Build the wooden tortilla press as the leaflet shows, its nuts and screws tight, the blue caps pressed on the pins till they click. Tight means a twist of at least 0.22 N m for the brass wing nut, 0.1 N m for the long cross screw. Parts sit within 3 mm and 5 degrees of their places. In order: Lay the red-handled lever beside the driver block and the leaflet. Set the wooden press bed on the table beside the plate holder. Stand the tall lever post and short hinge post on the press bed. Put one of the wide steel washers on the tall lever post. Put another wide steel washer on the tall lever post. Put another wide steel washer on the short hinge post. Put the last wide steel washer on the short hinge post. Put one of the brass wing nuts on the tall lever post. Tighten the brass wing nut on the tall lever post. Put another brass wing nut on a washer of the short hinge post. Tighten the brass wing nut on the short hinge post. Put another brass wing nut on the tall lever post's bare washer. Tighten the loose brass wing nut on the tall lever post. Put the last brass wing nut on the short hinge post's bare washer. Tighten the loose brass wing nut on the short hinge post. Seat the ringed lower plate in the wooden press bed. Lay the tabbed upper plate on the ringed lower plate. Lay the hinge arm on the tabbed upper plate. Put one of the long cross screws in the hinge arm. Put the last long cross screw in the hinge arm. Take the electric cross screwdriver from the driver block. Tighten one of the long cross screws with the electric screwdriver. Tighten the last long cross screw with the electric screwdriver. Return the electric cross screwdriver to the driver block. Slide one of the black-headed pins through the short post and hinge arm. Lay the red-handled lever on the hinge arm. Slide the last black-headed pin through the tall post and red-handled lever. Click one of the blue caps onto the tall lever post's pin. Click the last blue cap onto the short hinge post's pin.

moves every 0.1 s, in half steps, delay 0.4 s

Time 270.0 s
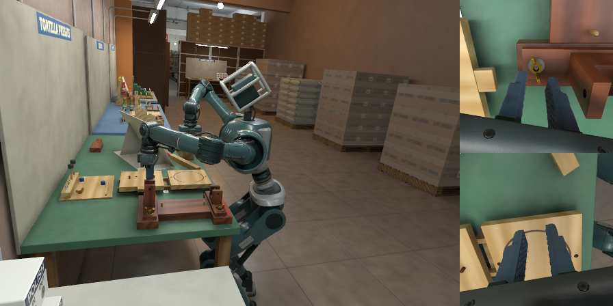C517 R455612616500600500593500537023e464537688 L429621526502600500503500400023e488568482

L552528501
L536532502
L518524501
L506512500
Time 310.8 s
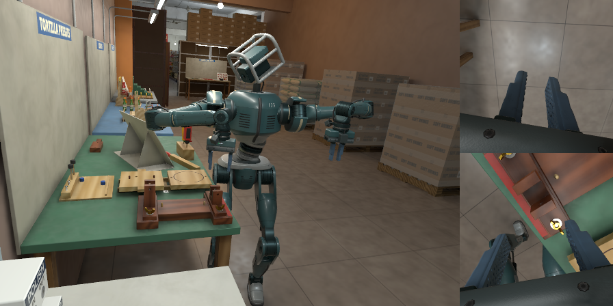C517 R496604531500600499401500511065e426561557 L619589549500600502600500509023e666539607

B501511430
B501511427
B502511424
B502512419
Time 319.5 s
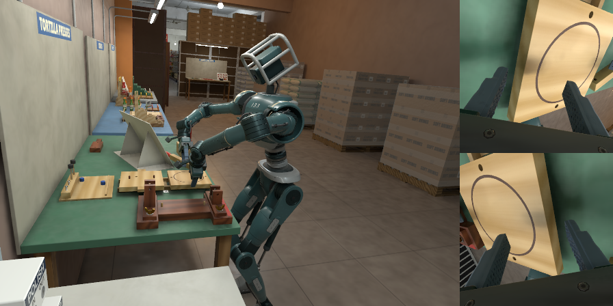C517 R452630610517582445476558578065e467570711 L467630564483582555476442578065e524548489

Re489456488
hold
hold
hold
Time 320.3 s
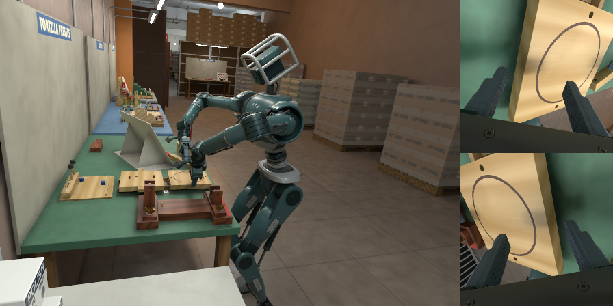C517 R452630610516581444476558578065e463555708 L467630564483582555477442578065e524547489

R511542470502502499500 L493540529
R509538471 L491536529
R508528475500500500490 L492528525502500501490
R505516483 L495516517
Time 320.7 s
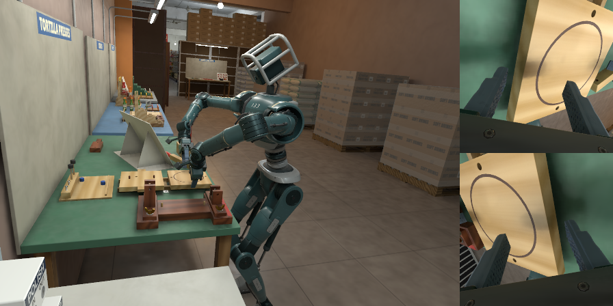C517 R453632608517581444477558578065e462556706 L467632565483582555477442578065e522548490

R503506489 L498506512
hold
hold
hold
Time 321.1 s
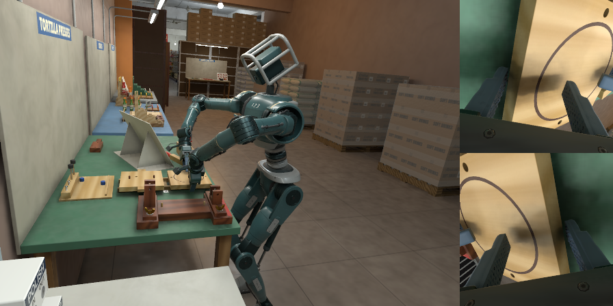C517 R455640603517582445477558578061e459560699 L465640571484581556477442578060e515552494

hold
R504498487 L497498511
hold
R504494487 L497494511
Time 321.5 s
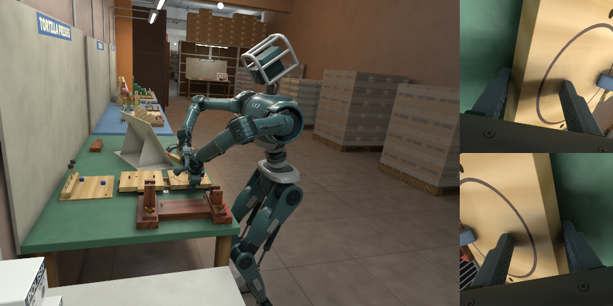C517 R455641603517582446477557579056e458560698 L465641571484582556477442578056e515553495

R504486487 L497486511
R506472487e498480499 L498472512
R506460487 L498460512501500502500
R506456487 L498456512
R505456489 L497456511
R505470489 L497470511
R505484489
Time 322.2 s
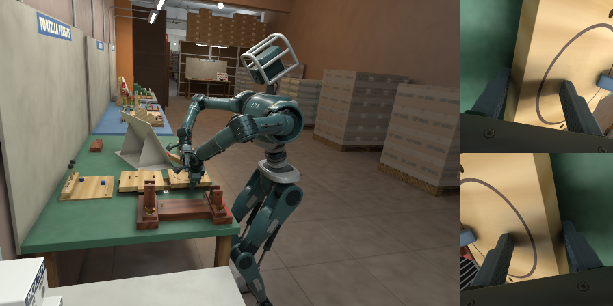C517 R455638603517582446477557579056e458558699 L465638571485582555476443578057e515551494

L497494511
L497494511
R504492487 L497492510
R506482481 L497482503
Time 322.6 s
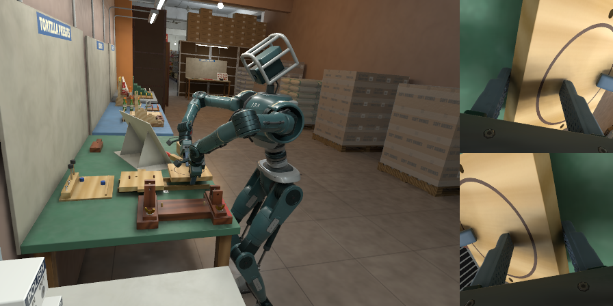C517 R455631603517582446477557579057e459554700 L465631571484582555476443579057e517546494

R506466473 L497468495
R508444459 L499446481
R510428447496500499500 L501428469
R510418438 L502420459
R510418432 L502420452502502501500
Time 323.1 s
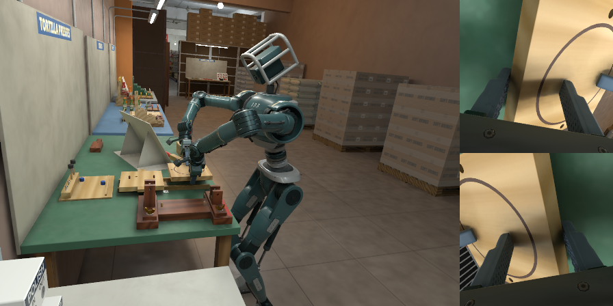C517 R455630601517582446478557579057e459554700 L465630570484582555476443579057e518546493

R511436424496500499500 L503436442
R512454414 L502456432e554498479
R511474403e483480411 L503476421501502502500e549506482
R511486395496500499500e484486401 L503490413e551510484
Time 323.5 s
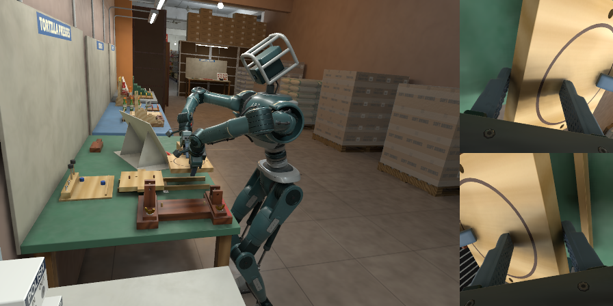C517 R456616592517582446478557579057e457548695 L466616561484582555476443578057e527542488

R512492391e489498398 L504496409
R512494391e495506398 L504498409
R512496391496500501500e502510398 L504500409
R513502395 L506506412
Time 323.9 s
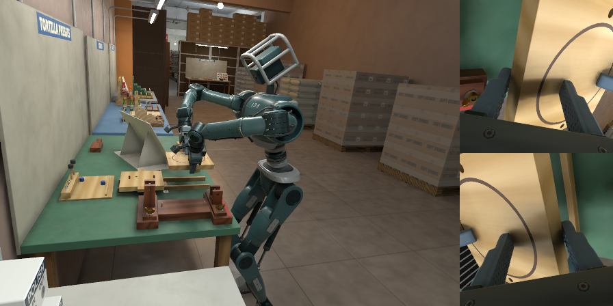C517 R457608575516582445479557579057e453542680 L467608544485582556477443579057e539542483

R513514402496502499500 L503518420499502502500
R511530409 L503536428
R510548417 L501554435
R509560428 L502564446
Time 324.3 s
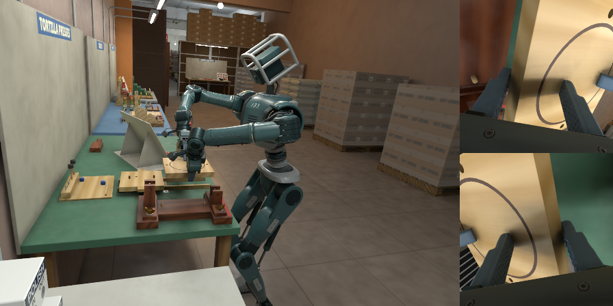C517 R459609554516582445479557579057e452543659 L469609523485582556477442578056e548545480

R509562444 L501566463
R506556460 L500560479
R505542476 L497546495
R504526487 L496530505
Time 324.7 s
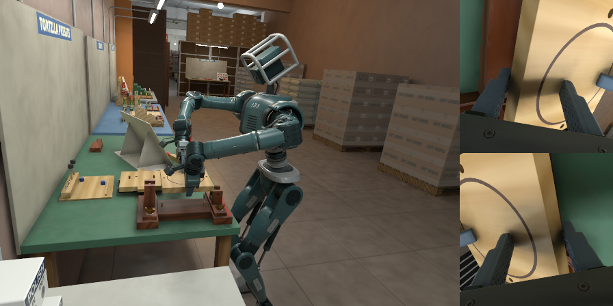C517 R460618537515582445479557579056e455550642 L470618506486581556478442578057e550549480

R505508491 L497512510
hold
hold
R504496487498502499500 L493502510500502500500
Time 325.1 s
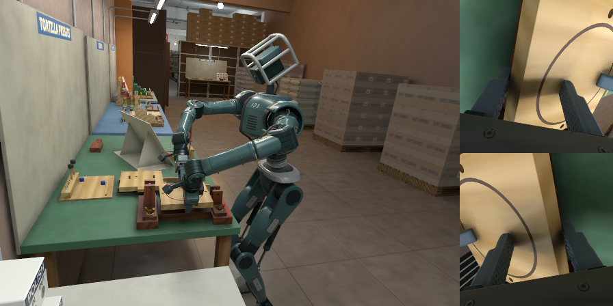C517 R461630531515582445479557579056e458560633 L470630501486581556478442578056e547554480

R503500484498504499500 L489506509500504500500
R505500485 L491506510
R506496487 L494504513
hold
hold
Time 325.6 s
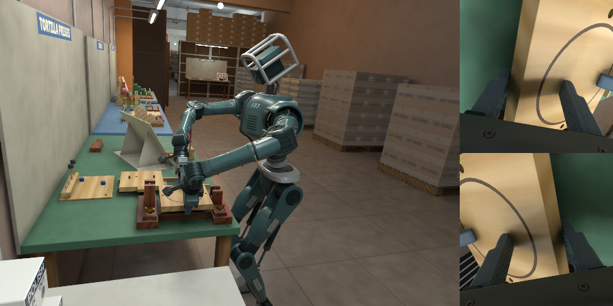C517 R461631531515582445479557579057e459561633 L470631500486582556478442579057e546555480

hold
R508494488 L498502514e496492499
R508498488 L498504514
R506500487 L496506513
